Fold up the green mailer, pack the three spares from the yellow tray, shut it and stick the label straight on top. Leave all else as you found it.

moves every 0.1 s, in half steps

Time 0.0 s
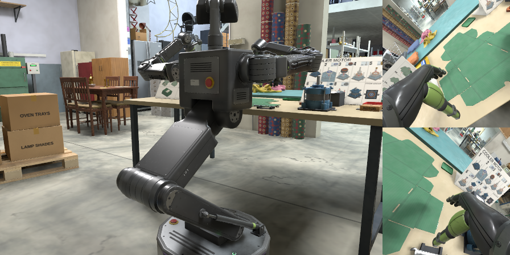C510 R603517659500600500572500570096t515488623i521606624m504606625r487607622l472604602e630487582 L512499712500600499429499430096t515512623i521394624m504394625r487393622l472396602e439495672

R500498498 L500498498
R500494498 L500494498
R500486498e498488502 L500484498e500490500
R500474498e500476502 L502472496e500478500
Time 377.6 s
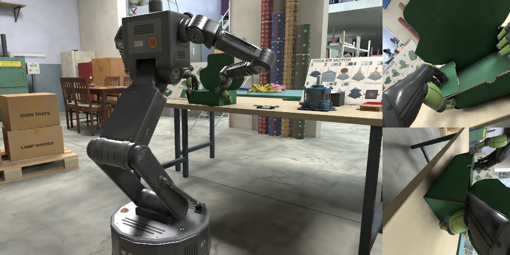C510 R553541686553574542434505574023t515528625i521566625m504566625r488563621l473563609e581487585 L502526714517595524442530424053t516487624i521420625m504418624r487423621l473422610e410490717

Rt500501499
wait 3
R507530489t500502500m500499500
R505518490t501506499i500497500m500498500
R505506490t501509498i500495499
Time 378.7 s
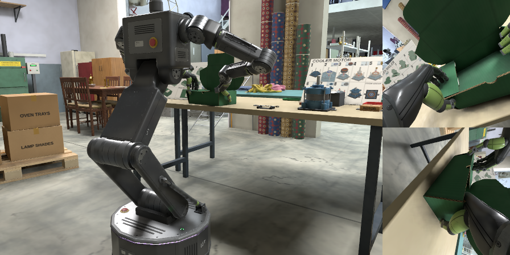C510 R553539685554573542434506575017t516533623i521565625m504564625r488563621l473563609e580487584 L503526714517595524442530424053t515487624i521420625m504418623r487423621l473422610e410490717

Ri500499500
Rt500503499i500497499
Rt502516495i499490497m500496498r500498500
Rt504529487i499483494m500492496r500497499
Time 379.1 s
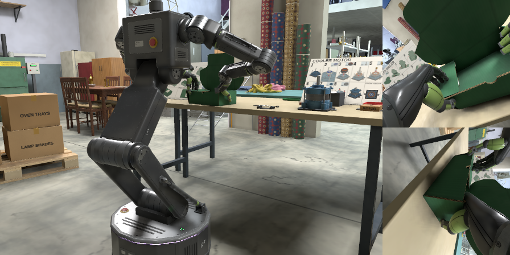C510 R553539685555572543434505575014t515534623i521563625m504563625r488562621l473562609e580487583 L503526714517596524442530424053t515487624i521420625m504418623r487423621l473422610e410490717

Rt505536481i499480492m500490496r500495498
Ri500485494
Rt504533481i500485494m501494498l500497500
Rt504534481i499484494m501493498
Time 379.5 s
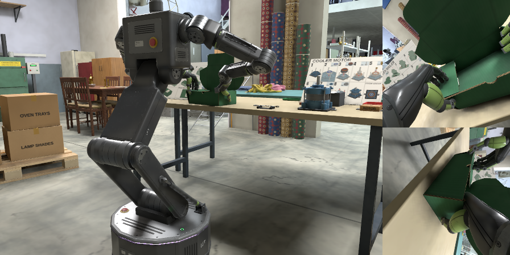C510 R553539684556572541435506576004t516539622i521557623m504558623r488558620l473562609e580487584 L503526714517596524442530424053t515487624i521420625m504418623r487423621l473422610e410490717

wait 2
Rm500493497
hold
R502508502t504531483i500486494m500494497r500499500
R502516502t502525488i500490496m500496498
R502528502t502522491i500492497m500497499r500500501
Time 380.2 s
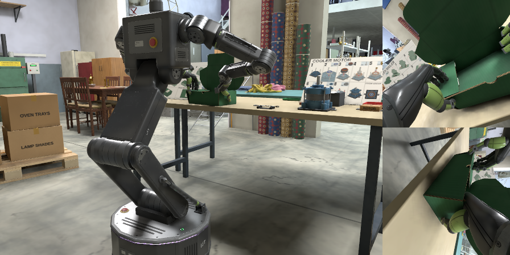C510 R553539684555572542435506576004t515538623i521556624m504557623r488558620l473559609e580487584 L503526714517595525442530424053t515487624i521420625m504418624r487423621l473422610e410490717

R502538502t501519492i500494498m500498499
R504544500t502518493m500499500
R506544500t503517493
Rt504517494i499496498
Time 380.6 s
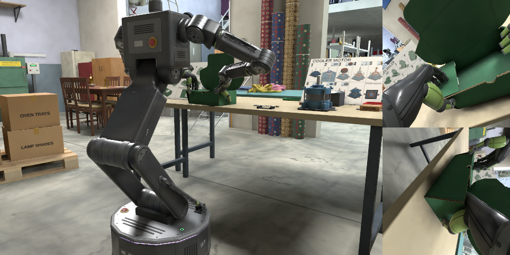C510 R553540685554573541435505576005t512536623i521555624m504556623r488558621l473559609e580488584 L502526714517595525442530424052t515486624i521420625m504417624r487422621l473422610e410490717

Rt505516495i499497499m500500501
R508540499t505516495m500501500
Rt505516495i500498499m500501500
hold
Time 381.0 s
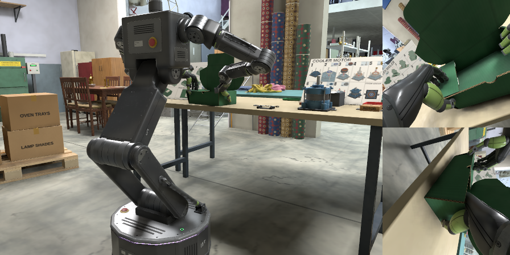C510 R552541685553574541434505575007t511534623i520554623m504557623r488558621l473559609e580487585 L503526714517595525442530424052t515486624i521420625m504417624r487422621l473422610e410490717

R510536499t505514496i500499500
R510526499t505511497i500501500m500501501
R510516499t505509498i500502501m500502501
R508508501t504507499r500501500
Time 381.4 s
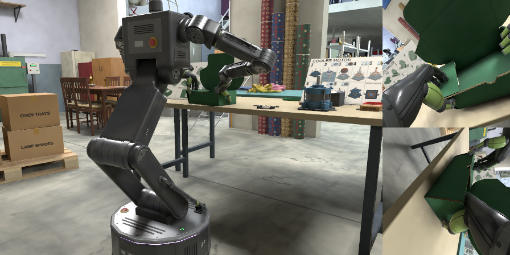C510 R552540684553574541434506575008t513535623i520557624m504558624r488558621l473559609e581487584 L503526714517595525442530424052t515487624i521420625m504418624r487423621l473422610e410490717

R508502501i500501501
R506502502t502505499m500501500
Rt501504499i500499499r500501501
Rt500503499
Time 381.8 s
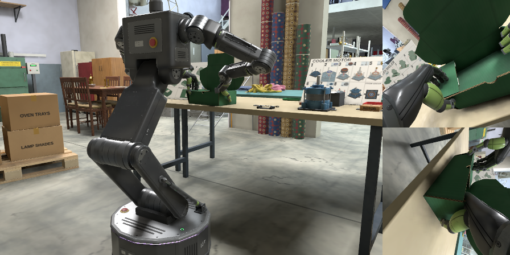C510 R553539685554572542434506575010t515535624i520559625m504559624r488560621l473559609e580487584 L503526714517595525442530424053t515487624i521420625m504418624r487423621l473422610e410490717

hold
Rt499504499r500499500l500499500
R506508500t499508498i500496499m500499500
R506520500t501521493i500490497m500495499r500497499e500500496
R506532500t503534484i499483493m501492497r500495498
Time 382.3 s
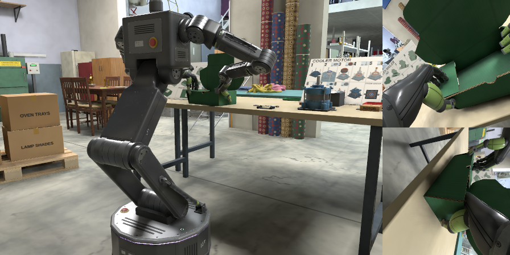C510 R553540685554572543434505575008t514535624i521556624m504558624r488558621l473558609e580487584 L503526714517595524442530424053t515487624i521420625m504418624r487423621l473422610e410490717

R506532500t506539478i499483492m501492496
Rt507540478i500483492m500492496r500497499l500498500
Rm500493497
hold
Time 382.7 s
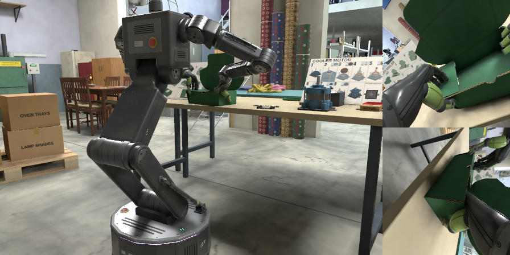C510 R553540684554574541435506576004t512536624i517554623m504555623r487555620l473557609e581487585 L503526714517595525442530424053t515487624i521420625m504418624r487422621l473422610e410490717

Ri503484493r501497499 L500532502t500499500i500499500r501502500
L500522502492500503500t500504501i500495501m500497502r500496501l500495500
L500508502496502502500t500513501i500486501m500489502r500487501l499485498
L499490512492504505500t500518500i500485500m500485501r500480501l500482496e491478511
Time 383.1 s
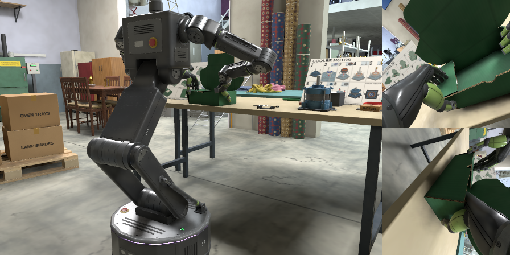C510 R552540685554574541435506575004t512536623i517554623m504555623r488555620l473556609e581486585 L502526714516596524442529424070t515495625i521410626m503411625r487413622l472411609e410491717

L496474524487508509500t500515499i500486499m501484500r500482499
L489464533483514511500i500491499
L479464542481518514500i500494499m500496500l500497499
L468464555481526515500
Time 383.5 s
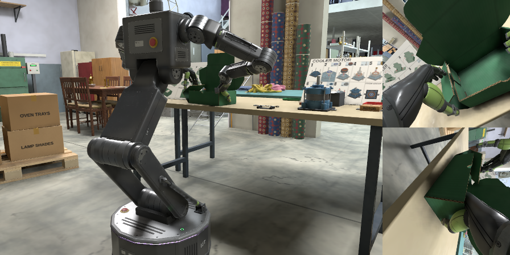C510 R552540685553574542434505575004t512536623i517554623m504555623r488555620l473556609e581486584 L498518721510599511431515429093t515507624i521398625m504399625r487399621l472401605e404481721

L459466561483534517500m500501500l500498499
L457472562489540511500m500501500
L458482557494544504500i500501500
L458490555498548502500i500502500
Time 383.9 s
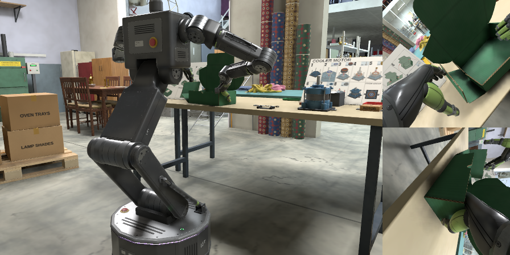C510 R552540685553574542434505575004t512536623i517554623m504555623r488555620l473556609e581486584 L488513734504600502412505453093t515507624i521398625m504400625r487399621l473402606e390469720

L458496555500550498500
L458498555500552496500l499497499
L462498553502548498500
L478498532502530498500
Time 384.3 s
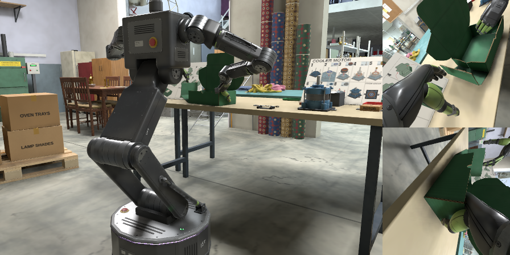C510 R552540685553574542434505575004t512536623i517554623m504555623r488555620l473556609e581486584 L479512745507600501401507487092t515507624i521400625m504400625r487399621l472400605e382466718

L495500510
hold
hold
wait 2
L504502500
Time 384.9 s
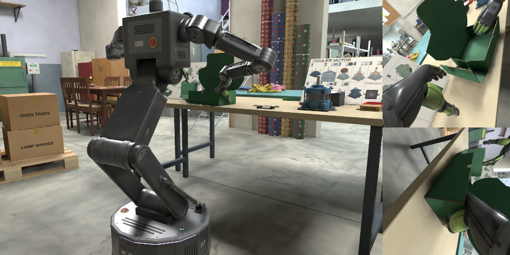C510 R552540685553574542434505575004t512536623i517554623m504555623r488555620l473556609e581486584 L479513745507600501401507489092t515507624i521400625m504400625r487399621l472400604e381466718

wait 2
L504500500
hold
L504500502500504500500t500493500i500508500m500507500r500507500l500503501
L509504509498524494500t500487500i500514500m500513500r500513500l500508503
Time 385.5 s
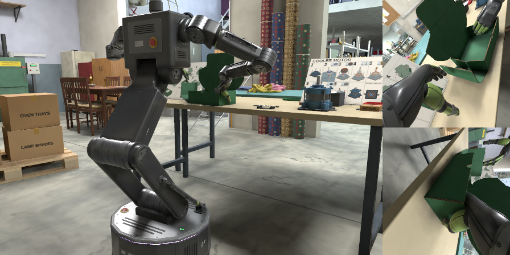C510 R552540685553574542434505575004t512536623i517554623m504555623r488555620l473556609e581486584 L479513745507600501401508490088t515505624i521402625m504402625r487401621l472401605e381466718

L515508515497546490500t500488500i500514500m500512500r500513500l500506503
L517510517497556488500t500488500i500514500m500512500r500513500l500509503
L519510517497558486500t500488500i500506500m500511500r500511500l500511502
L519514517495556484500t500495500i500506500m500505500r500505500
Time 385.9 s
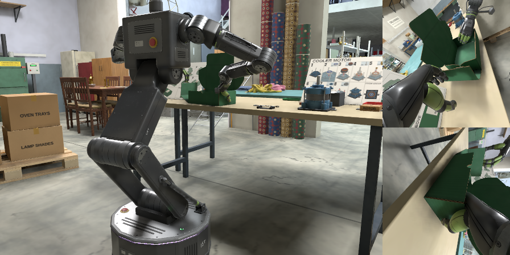C510 R552540685553574542434505575004t512536623i517554623m504555623r488555620l473556609e581486584 L482515747516599494405517527054t515489624i521420625m504418625r487419621l472413609e390471720

L519516517492552481500t500497500m500504500r500503500l500506500e571522515
L517526515490548477500t500499500i500502500m500501500l500504500
L517532513486540475500t500485498i500507499m500504499
L515532507484528477500t500496500i500502500m500501500
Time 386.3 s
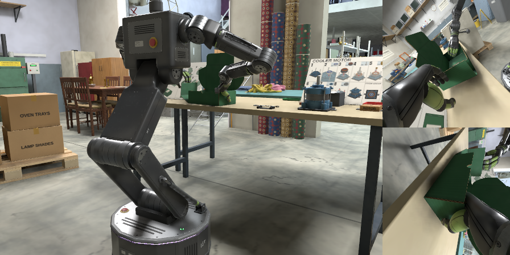C510 R552540685553574542434505575004t512536623i517554623m504555623r488555620l473556609e581486584 L486519749528593477425536556044t515482624i521424625m504422625r487422621l472420609e408477723

L510528503486516481500t501486498i500507500m500505500
L508528503487512485500t500506501i500497501m500500501
L508526505487510485500
L512522499487510485500
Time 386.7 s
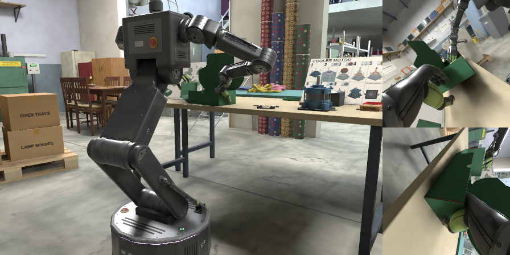C510 R552540685553574542434505575004t512536623i517554623m504555623r488555620l473556609e581486584 L488525749538585464438552559041t515480624i521425625m504424625r487422621l472420609e422481722

L521516484491506491500m500499500
L530508474494502496500
L530500472496498498500
L532488469
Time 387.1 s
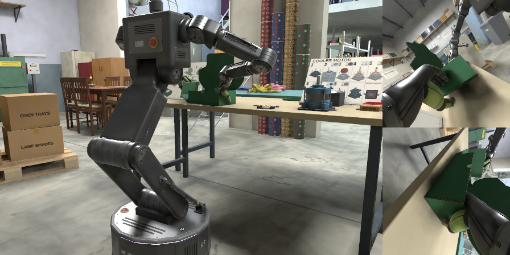C510 R552540685553574542433505574004t512536623i517554623m504555623r488555620l473556609e581486584 L494527744542581458443559557045t515483625i521423625m504423625r487422621l472420609e426483720

L532482469500500500500
L532482469e480502502
L534488467i500499500
L536492467
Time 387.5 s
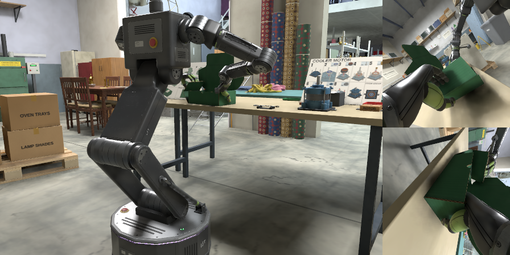C510 R552540685553574542433505575004t512536623i517554623m504555623r488555620l473556609e581486584 L501523737541581459442559557045t515483625i521424625m504423625r487422621l472420609e421485720

L536496467i501498500
L536498467
L536506467
L534510467i500501500m500499500
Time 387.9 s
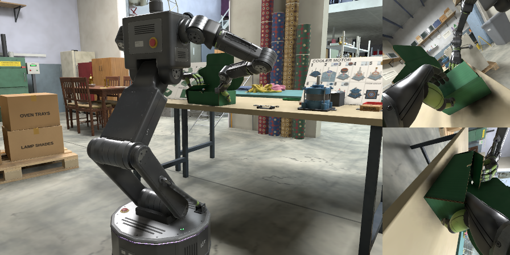C510 R552540685553574542434505575004t512536623i517554623m504555623r488555620l473556609e581486584 L508523730542581459443559557046t515484625i522422625m504423625r487422621l472420609e422487719

L530506472502500502500
L524502478
L515502487
hold
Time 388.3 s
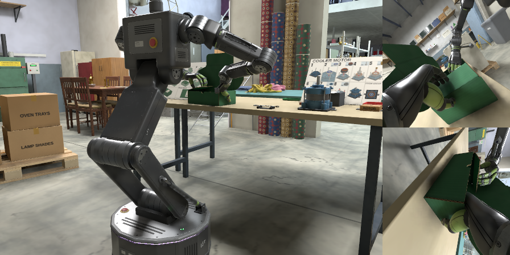C510 R552540685553574542434505575004t512536623i517554623m504555623r488556620l473556609e581486584 L513524725541582460442557558047t515485625i521423625m504422625r487422621l472420609e423489718

hold
L504506498511500507500i500502500m500502500r500502500l500503500e490486507
L504510496523498516500i500505500m500505500r500505500l500506500
L504512496529498518500
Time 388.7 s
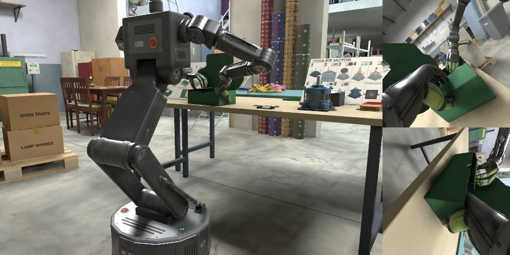C510 R552540685553574542434505575004t512536623i517554623m504555623r488556620l473556609e581486584 L513525725536587467439549562045t515485625i521425625m504424625r487424621l472423609e421486720

L504514498529498514500t500498500i499500500m500499500r500506500l500504500
L502516498531496510500t500491499i499502500m500500499
L502516496533496508500t500492499
L502520496533496506500t500493499i500505499m500502500r500502500l500503500
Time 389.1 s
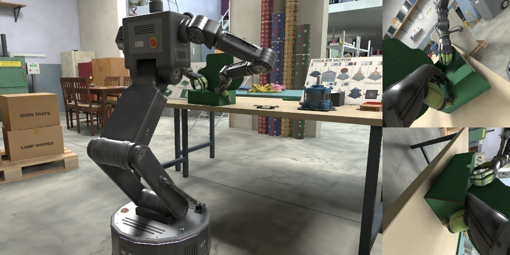C510 R552540685553574542434505575004t512536623i517554623m504555623r488556620l473556609e581486584 L513528725529595490434527570038t515479624i521426626m504425624r487430621l472427609e417483721

L502524496532496502500i500506499m500503500r500502500
L502528496530496498500t501495499r500502500l500503500
L500530496528496496500m500502500r500502500l500502500
L500534498524496496500t501494499i500502500m500502500r500502500l500502500
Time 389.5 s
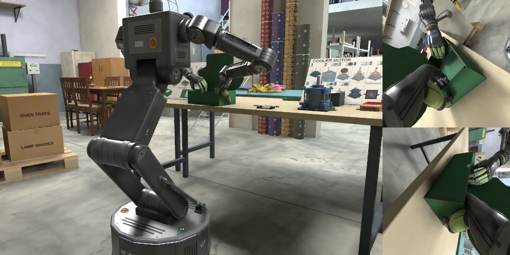C510 R552540685553574542434505575004t512536623i517554623m504555623r488556620l473556609e581486584 L512533725529595513431511572032t515477623i521431625m504428625r487432621l472430609e412482721

L500534498520496498500t501494499i500503500e486498499
L500522498512498499500t501493499i500504500m500502500r500502500l500501500e492500499
Lt501492499m500502500l500501500e496500498
Lt501494500l500502500
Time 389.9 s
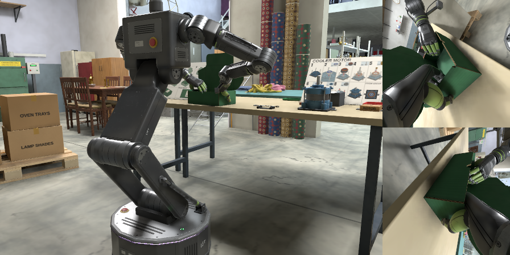C510 R552540685553574542434505575004t512537623i517554623m504555623r488556620l473556609e581486584 L512537725531592523430505572028t515475623i520432625m504431625r487434621l472432609e410482721

Lt501497500i500502500
L502508502500498502500t501496499i500503499
L498512502508496501500t502487497i500507498m500502499
L496516502516496499500t502486497i500507498
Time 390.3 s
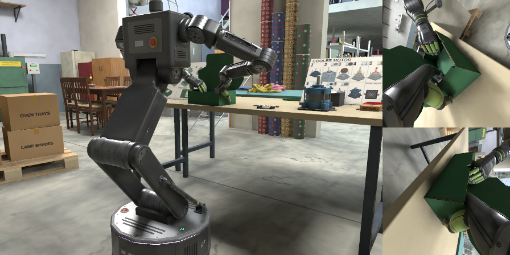C510 R552540685553574542434505575004t512537623i517554623m504555623r488556620l473556609e581486584 L512537725530592526429503571026t515474623i520433625m504432624r487435621l472433609e410482721

L494520500520496496500t502485497i500509498m500503499r500502500l500501500
L494524500520494496500i500510498m500503500
L494528500518496495500t503486497i500511498m500503500r500502500l500502500
L494532500517498493500t504485496i500510498m500503500r500502500l500502500
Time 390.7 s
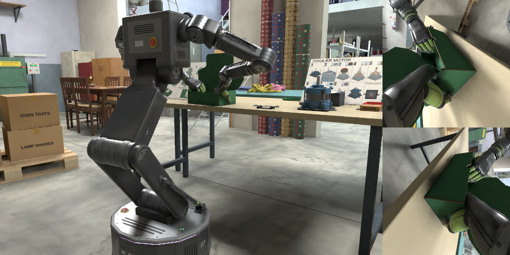C510 R552540685553574542434505575004t512537623i517554623m504555623r488556620l473556609e581486584 L511539726533585541427496568017t513469623i520437624m504435624r487436621l472434609e406482720

L496534498517498489500t504488497i500507499r500503500l500503500
L498534498515498487500t504493498i500504499
L498536498515500487500t504497500i500502500m500499501
L496540498515500489500t502498500i501500500m500498501
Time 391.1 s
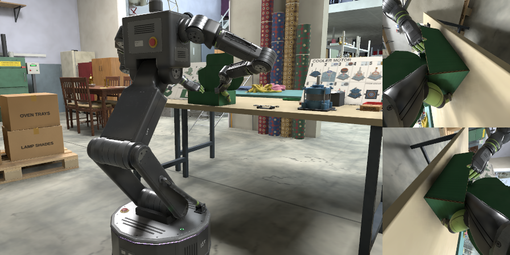C510 R552540685553574542434505575004t512537623i517554623m504555623r488556620l473556609e581486584 L511541726541576551425496567016t515469623i520439624m504437624r487439621l473437609e402486718

L494544498510502493500t501498500
L492544501506502496500t500499500i500498501m500498501
Lt500499500
Lt500499500
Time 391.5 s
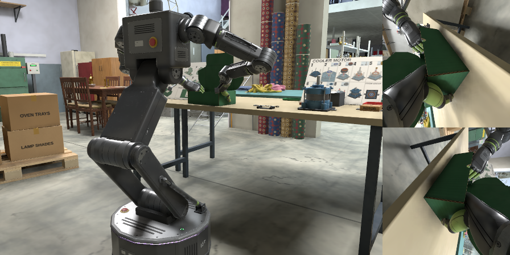C510 R552540685553574542434505575004t512537623i517554623m504555623r488556620l473556609e581486584 L511541725542575551426495567021t515472624i521437625m504435625r487439621l473437609e402486718

L492542503t501499500i500499500
Lt501500500
hold
hold
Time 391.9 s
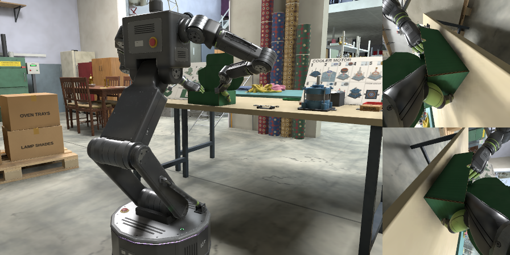C510 R552540685553574542434505575004t512537623i517554623m504555623r488556620l473556609e581486584 L511542725542576551426496567023t515473624i521436625m504434625r487439621l473437609e402486718

hold
Lm500499500
hold
hold
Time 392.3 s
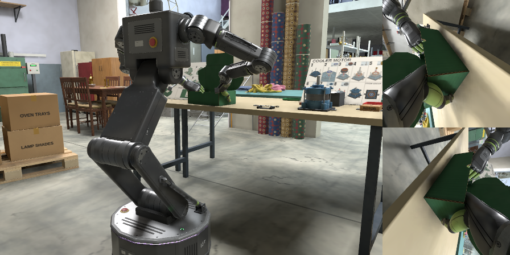C510 R552540685553574542434505575004t512537623i517554623m504555623r488556620l473556609e581486584 L511542725542576550426496567024t515473624i521436625m504434625r487439621l473437609e402486718

hold
hold
hold
hold
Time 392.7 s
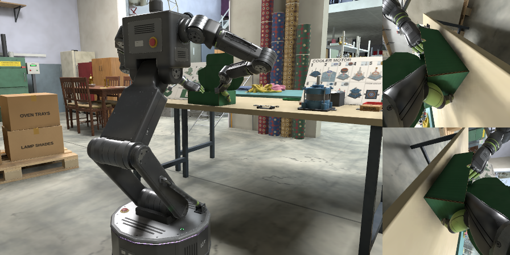C510 R552540685553574542434505575004t512537623i517554623m504555623r488556620l473556609e581486584 L511542725542576551426495567024t515473624i521435625m504434625r487439621l473437609e402486718

hold
hold
hold
hold
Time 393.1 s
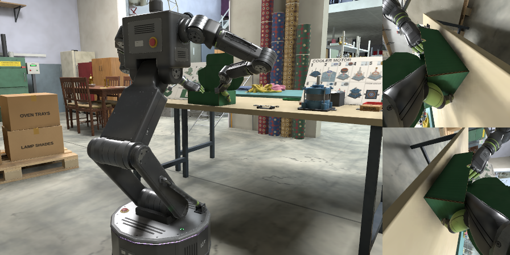C510 R552540685553574542434505575004t512537623i517554623m504555623r488556620l473556609e581486584 L511542725542576551426495567024t515473624i521435625m504434625r487439621l473437609e402486718

L492528505
L492516503t501495499i500502499m500501499
L494504504t501493498i500503499m500502499
L496496504t501492498i500504499
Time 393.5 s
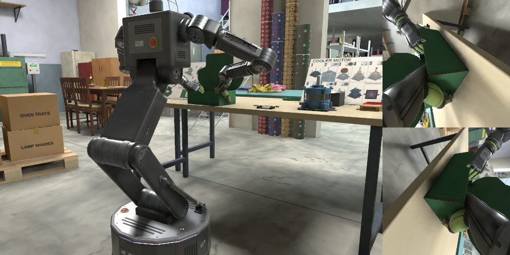C510 R552540685553574542433505574004t512537623i517554623m504556623r488556621l473556609e581486584 L510541725542575551426495567021t515472624i521436625m504435625r487439621l473437609e401486718

L498496504t500490498i500505499m500502500
Lt500489498i500506499m500502500
Lt499491498
Lt498494498i500502499m500499500
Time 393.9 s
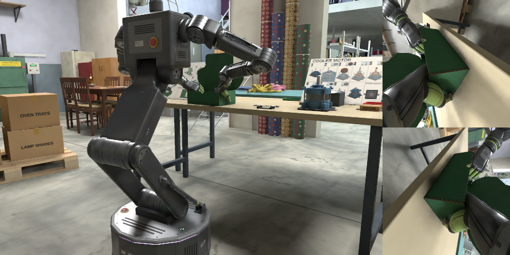C510 R552540685553574543433505574004t512537623i517554623m504556623r488556621l473556609e581486584 L510540725542573554425495566016t517469624i521439625m504437624r487439621l473437609e400487717

Lt497497499i500499500
Lt498495499i500501500m500499500
Lt499482494i499508498m500504499
Lt502468486i499517494m500508497
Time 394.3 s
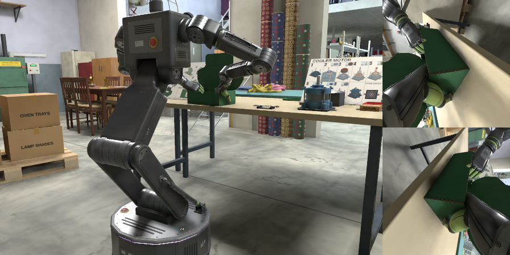C510 R552540685553574543433505574004t512537623i517554623m504556623r488556621l473556609e581486584 L510540725543573554425495566017t516469624i521438625m504436624r487439621l473437609e400487717

Lt503464481i499518492m500509496
Lt503463481i500515494m500508498r500501500l500502500
Lr500504500l500504500
Lt502465482
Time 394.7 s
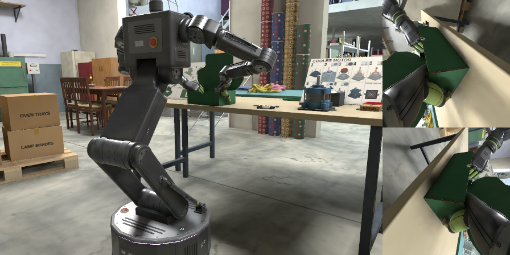C510 R552540685553574543433505574004t512537623i517554623m504556623r488556621l473556609e581486584 L510540726540573555424493565004t517464623i522446623m504445622r487441621l473439609e400488717

Li498513494m500503498
Lt502465481
Lm501504498
hold
L504504496t501468484i500512495m500503499
L504514496t500474488i500509496m500502499
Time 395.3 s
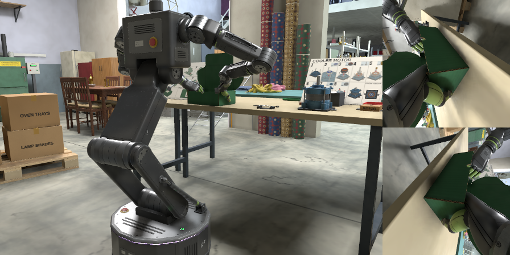C510 R552540685553574543433505574004t512537623i517554623m504556623r488556621l473556609e581486584 L510540726540573555424493565004t516464623i521446623m505445622r487443621l473441609e400488717

L504526496t499478491i500506498m500501500
L504534496t499481492i499504498m500499500
L504542498t502481493i499504498m500498501
L502544500t502483494
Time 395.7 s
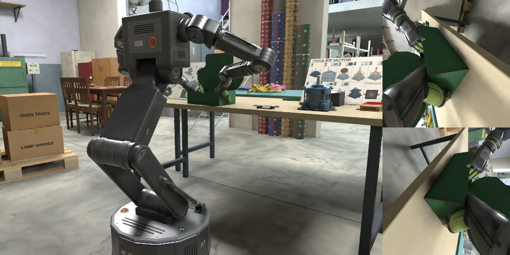C510 R552540685553574543433505574004t512537623i517555623m504556623r488556621l473556609e581486584 L510541726540573555424494564006t515466623i520447623m504444622r487443621l473441609e400488717

L502542500t502483494i500502499m500498501
Lt503484495i500502500
Lt503484495i500501500
Lt503484495
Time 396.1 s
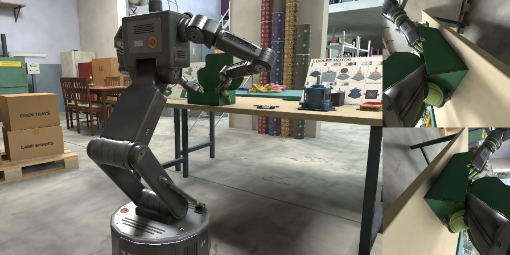C510 R552540685553574543433505574004t512537623i517555623m504556623r488556621l473556609e581486585 L510541725540574554424494565007t514467623i520447623m504443623r487443621l473441609e401488717

Lt503484495
L502536502t503486496i501500500m500499501
L502528502t503489497i500498500m500498501
L502516502t502491498i500498501
